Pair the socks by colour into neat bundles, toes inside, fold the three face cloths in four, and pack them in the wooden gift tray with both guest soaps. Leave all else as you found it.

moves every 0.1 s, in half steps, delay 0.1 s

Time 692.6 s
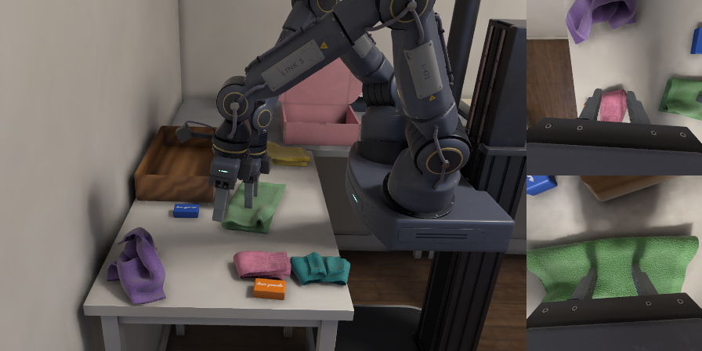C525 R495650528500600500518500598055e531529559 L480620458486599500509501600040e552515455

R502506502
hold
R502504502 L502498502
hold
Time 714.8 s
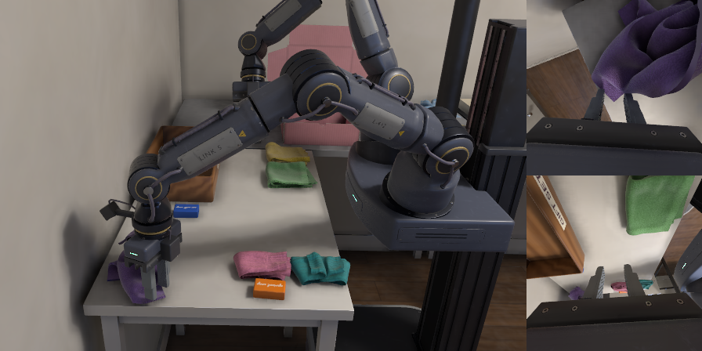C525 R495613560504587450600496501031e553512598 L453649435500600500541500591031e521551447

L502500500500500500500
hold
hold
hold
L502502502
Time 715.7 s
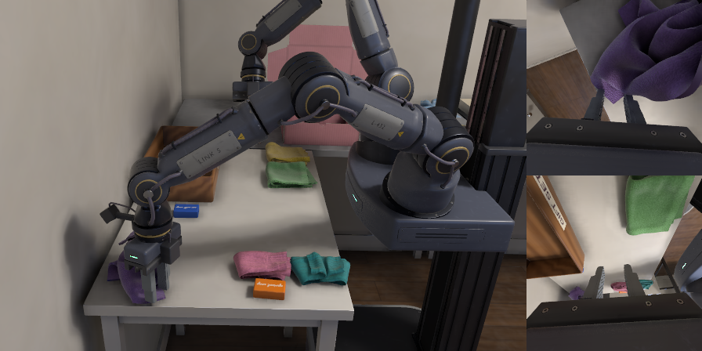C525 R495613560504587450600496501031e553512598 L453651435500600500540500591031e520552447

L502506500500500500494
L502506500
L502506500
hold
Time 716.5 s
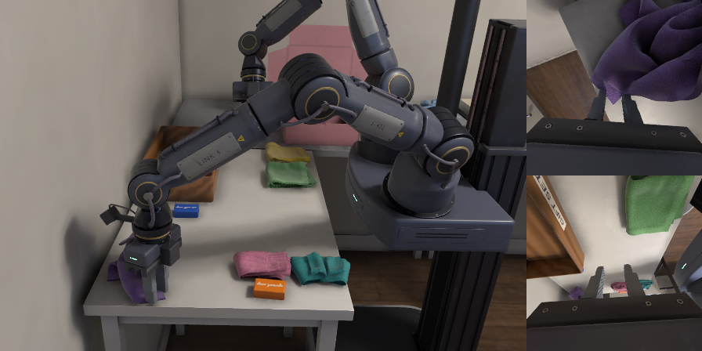C525 R495613560504587450600496501031e553512598 L453651435500600500541500591020e520553447

L504504501500500500495
hold
L504506501500500498494
hold
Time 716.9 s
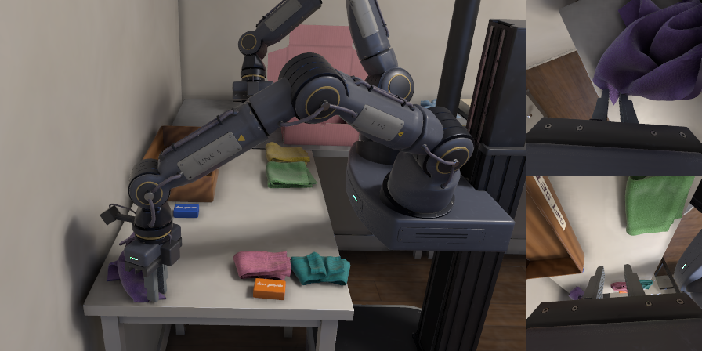C525 R495613560504587450600496501031e553512598 L453651435499600500541500591010e520553447

L504506501500500500495
L504506501498500500495
L504506501
L504506501500500498500
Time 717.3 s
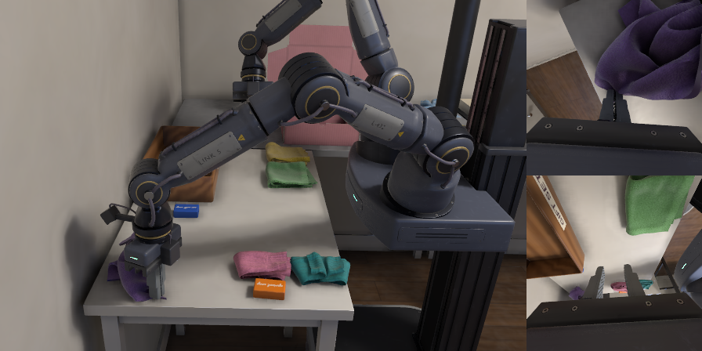C525 R495613560504587450600496501031e553512598 L453651435500600499541501591001e520553447

hold
hold
L504504501
hold
hold
L504506501
hold
hold
hold
hold
hold
L504504501
hold
hold
L504506501
hold
hold
hold
hold
hold
hold
hold
hold
hold
hold
hold
L504504501
hold
L504506501
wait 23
L504502501
L504496501500500500500
L502488502
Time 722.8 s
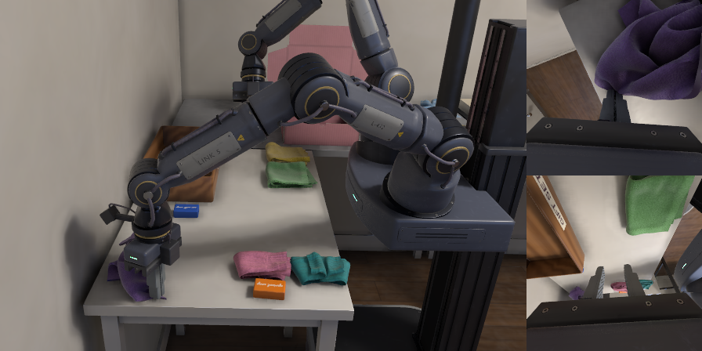C525 R495613560504587450600496501031e553512598 L453651435500600500540500591001e520553447

L501480504
L501470506500500502500
L501466506
L499464506502500502500
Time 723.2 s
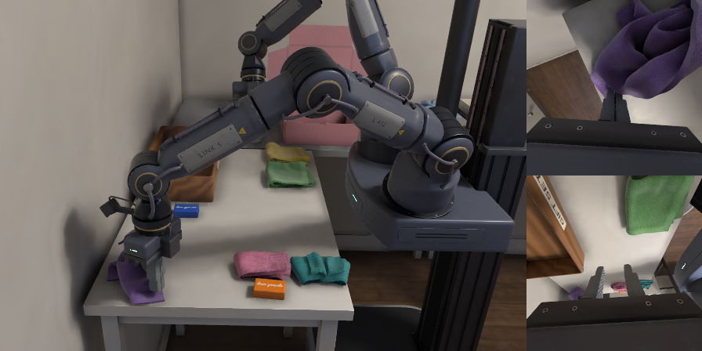C525 R495613560504587450600496501031e553512598 L453647436499600500540501591001e521550447

L499472506502500502500
L502484502
hold
hold
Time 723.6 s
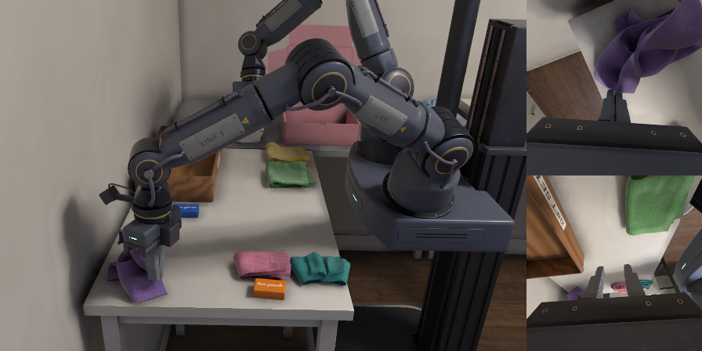C525 R495613560504587450600496501031e553512598 L452642437498600500541501591001e522547448

L502498500500498500507
L502496502500498500512
L500494502500496500500
L500494502500492500522
L500494502500490498500
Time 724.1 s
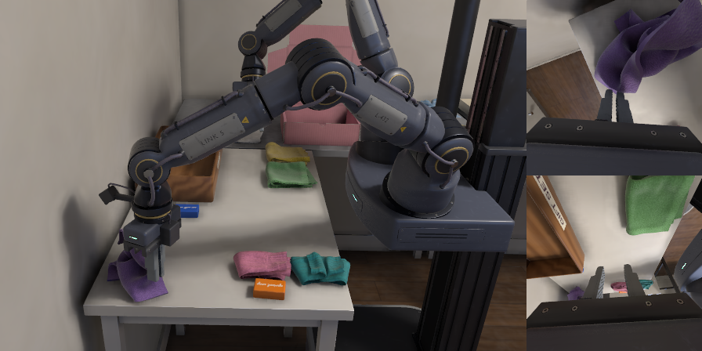C525 R495613560504587450600496501031e553512598 L452642437498600500539500592012e522547448

L499494504500490498511
L497494504498488500500
L497496504498486500506
L495500503500486498500
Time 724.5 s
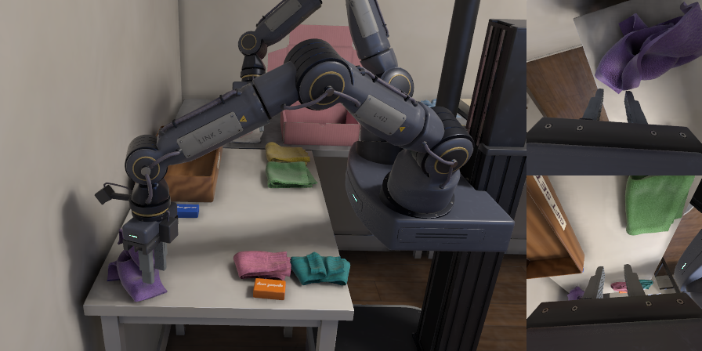C525 R495613560504587450600496501031e553512598 L452641437499600500532500595034e522547449

L495504503500484498500
L494512501500488500500
L495520503500492500500
L498524502
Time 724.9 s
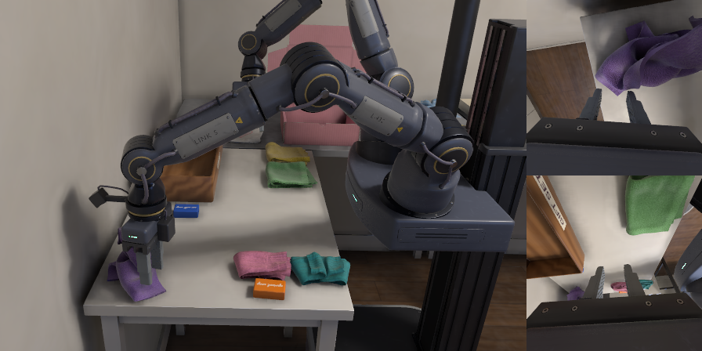C525 R495613560504587450600496501031e553512598 L450642438500600500522500598040e520549450

L498522502500496500500
L500520500
L500518500
L500512500500500502500
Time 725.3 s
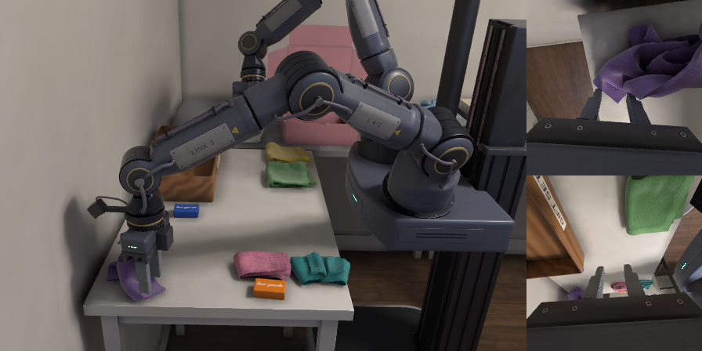C525 R495613560504587450600496501031e553512598 L449647438501600500519500598040e518553450

L502506500
L502502500
hold
hold
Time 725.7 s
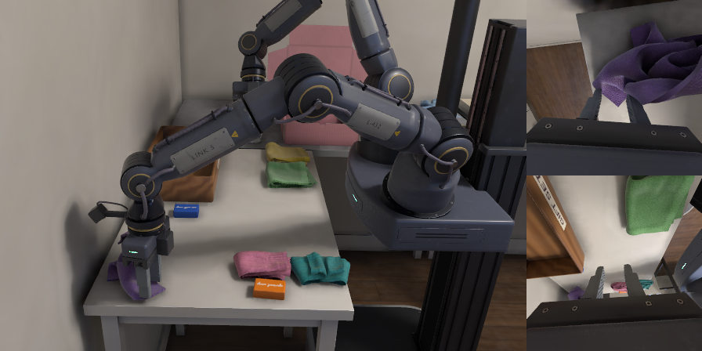C525 R495613560504587450600496501031e553512598 L449649438500600500519500598040e518554450

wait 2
L502500502
L502504500
L502508500
L502508500
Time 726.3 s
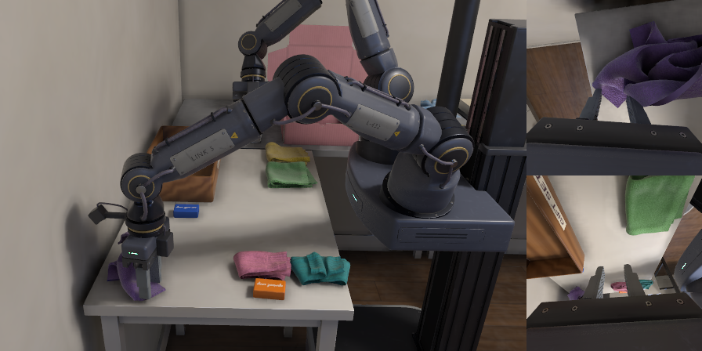C525 R495613560504587450600496501031e553512598 L449650438500600500519500598040e518554450

L502506500
L502506500500500500495
L502508500
hold
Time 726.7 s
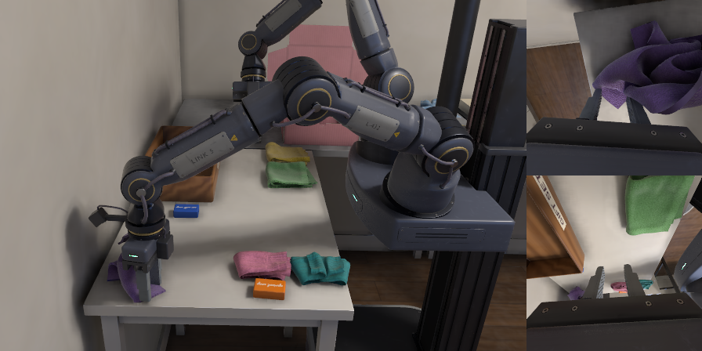C525 R496613560504587450600496501031e553512598 L449651438500600500519500598040e517555450

hold
L504506501500500500495
hold
L504506501500500498495
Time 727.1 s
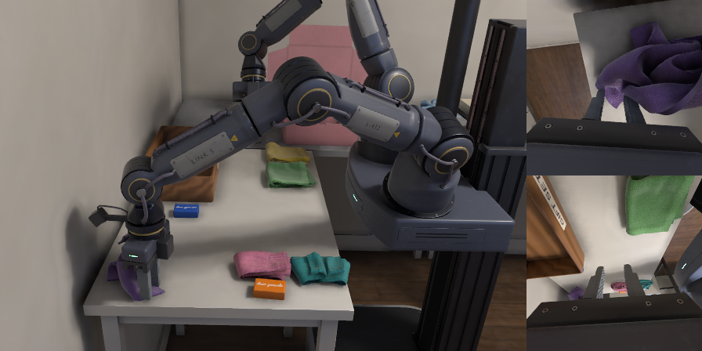C525 R495613560504587450600496501031e553512598 L449651438499600500519500598030e517555450

hold
L502506498500500500494
hold
L504508501498500500495
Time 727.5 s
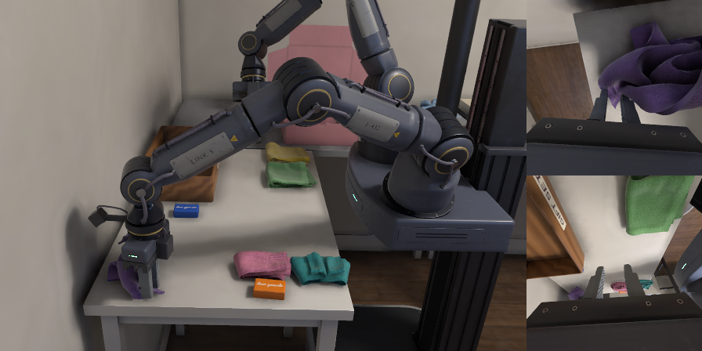C525 R495613560504587450600496501031e553512598 L449651438499600500519500598020e517555450

hold
L504506501500500498495
hold
L504506499500500500495
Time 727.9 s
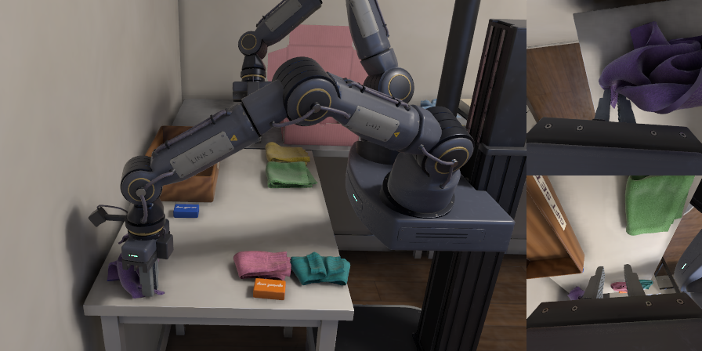C525 R495613560504587450600496501031e553512598 L449651438500600500519500598011e517555450

L504508499500500500495
hold
L504506499
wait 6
L504508499
hold
hold
L504506499
hold
hold
L504508499
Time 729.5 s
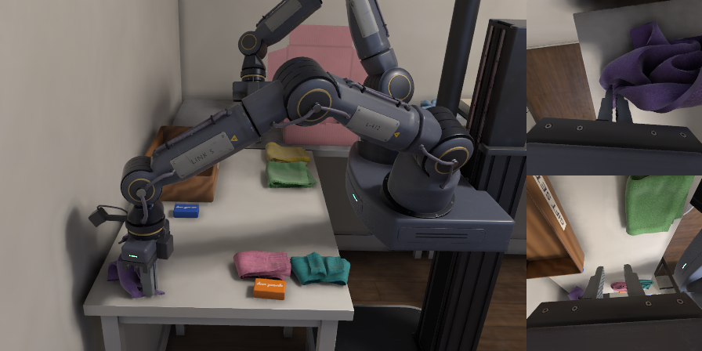C525 R495613560504587450600496501031e553512598 L449651438499600500519500598005e517555450

hold
L504506499
hold
hold
L504508499
hold
L504506499
hold
hold
hold
L504508499
hold
hold
L504506499
hold
hold
L504508499
hold
L504506499
hold
hold
L504508499
hold
hold
L504506499
hold
hold
L504508499
hold
L504506499
hold
hold
L504508499
hold
hold
L504506499
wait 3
L502500500
R502498498496502499500 L502492502
R502496498494504501500 L501476506
R504494499492506500500 L498458508499500504500
R507494497490506500500 L498444512
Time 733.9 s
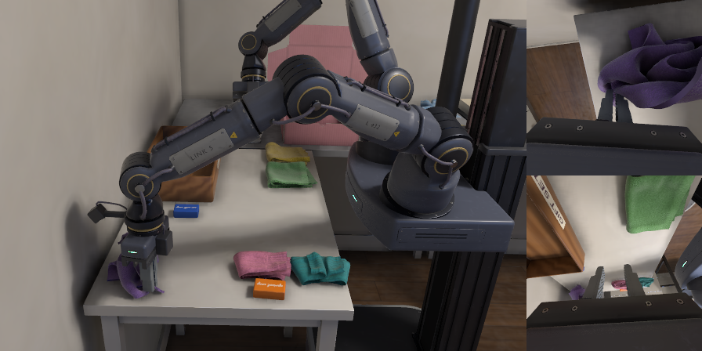C525 R495613560503585448600496499031e553512599 L449648438500600500519500598004e518554450

R507494497487508502500 L498438512499500504500
R505496497485508501500 L497434514499498506500
R505496497487510502500 L499436514499498506500
R507496497487510504500 L499436514499498506500
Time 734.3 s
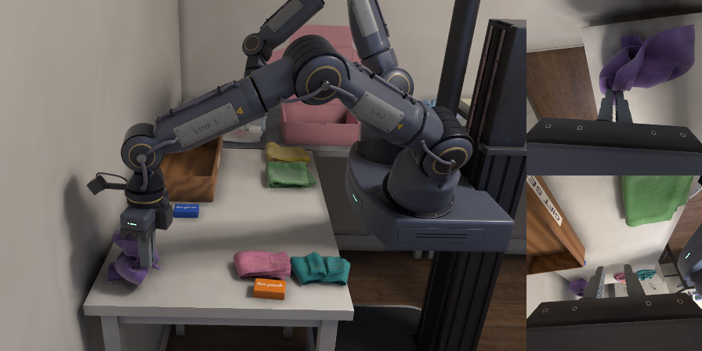C525 R496612559499580440600496494031e554512601 L448636441496600499518501598004e521546452

R507496495487510504500 L499436514498498508500
R507496495487510504500 L501436515498496508500
R507496495489512504500 L501434515498496510500
R507496495489512504500 L503436515498494510500
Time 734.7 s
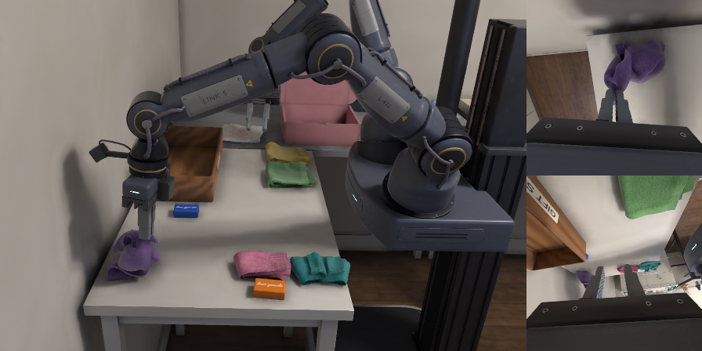C525 R497612558493574433599498487031e556512604 L447623444490600498516503599004e526538454

R507496493487512504500 L503436515498494510500
R507498495487512505500 L503438517500492510500
R507498495487512505500 L504436519500492510500
R509496496489510506500 L506436520500490510500
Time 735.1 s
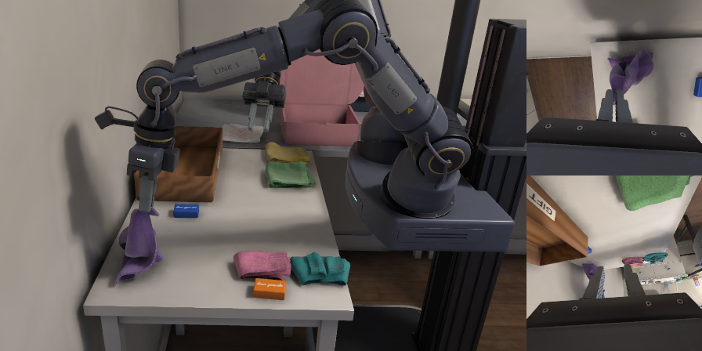C525 R498611557484568428598499478031e558512606 L448610447483599497511505599004e532530456

R507496493489510504500 L506438522500490508500
R507496493487512504500 L510440522501490506500
R507496493487512505500 L514440523503488507500
R508496491487512505500 L518442522505486507500
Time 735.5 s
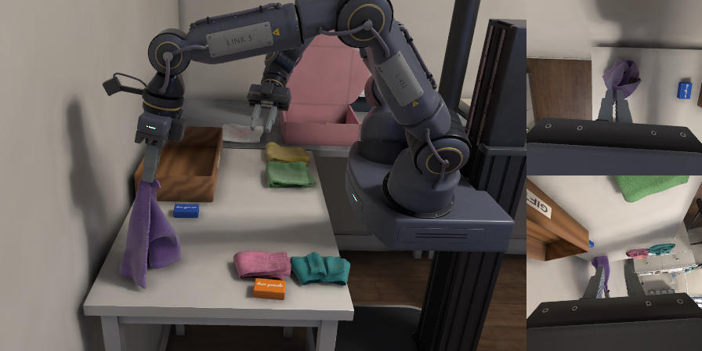C525 R500611556476561424595500470031e560512608 L449597452478597496504505600004e538523458

R508496491487510505500 L520442522505486507500
R508498491487510504500 L521442527505484507500
R510498492487512504500 L523444527505482507500
R510496490489512506500 L527448530505482505500
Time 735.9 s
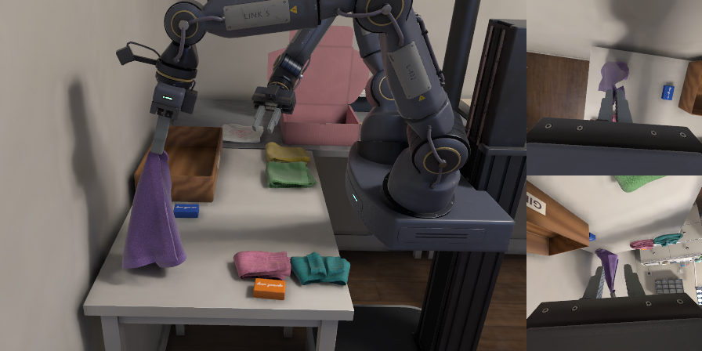C525 R501610554468552421593500463031e560513610 L453585457473596496492502600004e545518460

R508496489489512506500 L529450530507482505500
R508496489489510506500 L532452535507480505500
R510498490489510506500 L533458537507478504500
R510496492489510506500 L536464544508478502500
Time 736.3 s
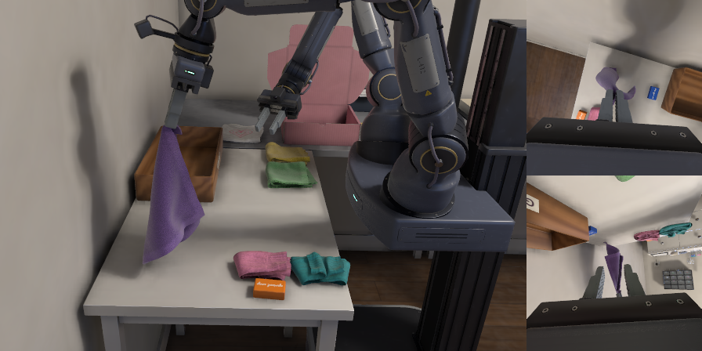C525 R502610552460544420590500455031e559514612 L459575463470595496478497598004e553513461

R510498492489510504500 L536470544508478502500
R510498490491510504500 L538474546508478500500
R510498490491510504500 L539474549508478500500
R510496490493510505500 L539476549506478499500
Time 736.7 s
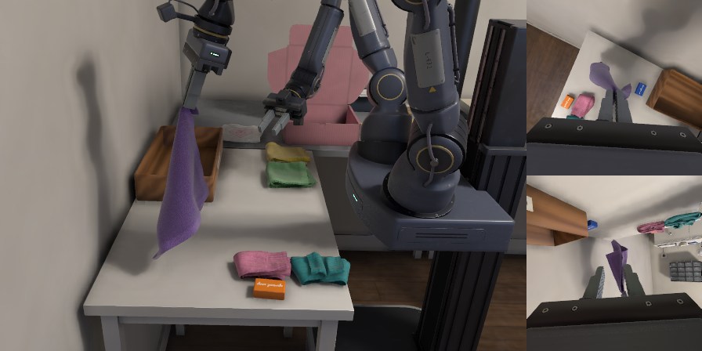C525 R504609550453537420586500449031e557515613 L466569473470595497463491593004e560509463

R510496492493508505500 L539478549507478497500
R508496491493508505500 L539480551509480498500
R508498491493508505500 L539482551509480498500
R508498491493506505500 L541484551509480498500
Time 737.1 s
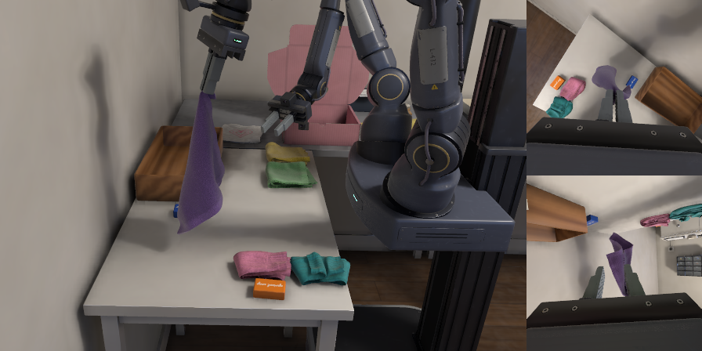C525 R505609548447531422583500444031e554516613 L473565483471596498450487585004e565507464

R510498492493506505500 L541486551507480497500
R508498491495506505500 L540488553507480497500
R508498491495506503500 L538488553509480496500
R507498493495506503500 L539490551509480496500
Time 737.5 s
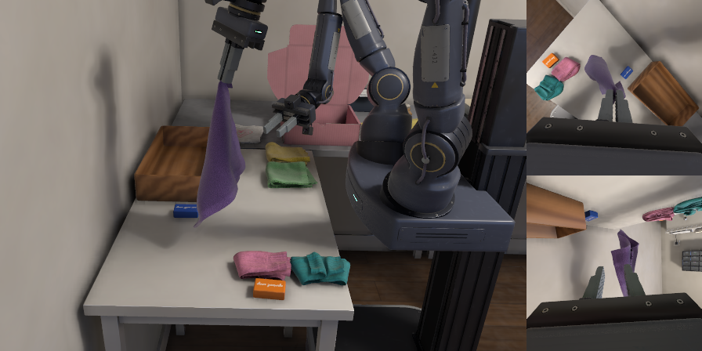C525 R507609547442526423580500440031e550518613 L481563494473596498437484576004e569506465

R509498494495504503500 L541492551509480496500
R507498493497504504500 L542494553507480495500
R507496493497504504500 L540494553507482493500
R508498491497504504500 L535496548507484493500
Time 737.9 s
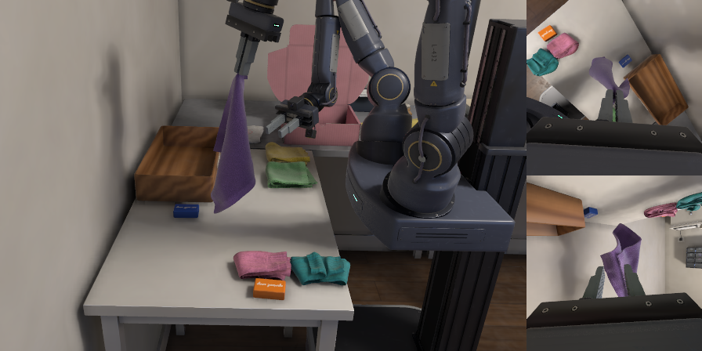C525 R508608545439523424578500437031e547520613 L489561505477597500426482565004e571505467

R505498493 L531498539507486495500
R505498495 L523498527507490497500
L517498518504492499500
R502500498500500502500 L509498508502496498500
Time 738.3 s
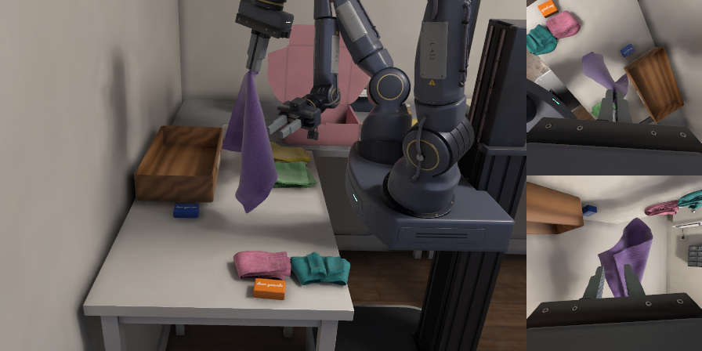C525 R509608544438521425577500436031e545521613 L495561513480598503420482558004e572505468

R502500498
hold
hold
hold
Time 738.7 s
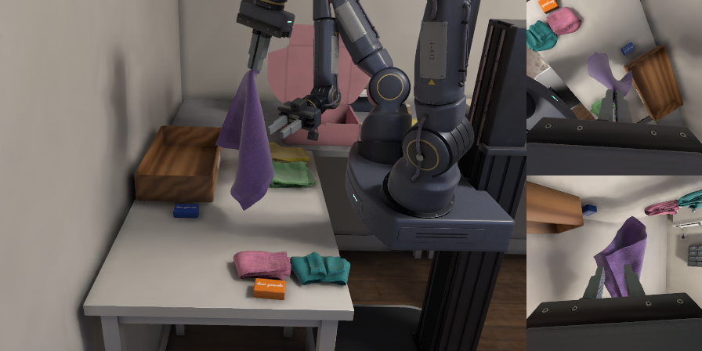C525 R509608544437521425577500436031e544522613 L495561514480598503420482557004e572505468

hold
hold
hold
hold
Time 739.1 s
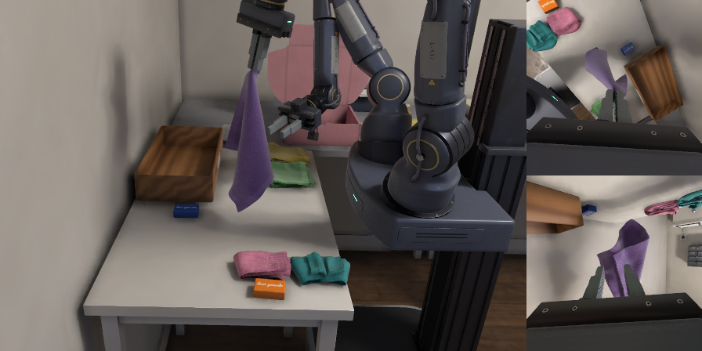C525 R509608544437521425577500436031e544522613 L495561514480598503420482557004e572505468

hold
hold
R500498498
L504500499
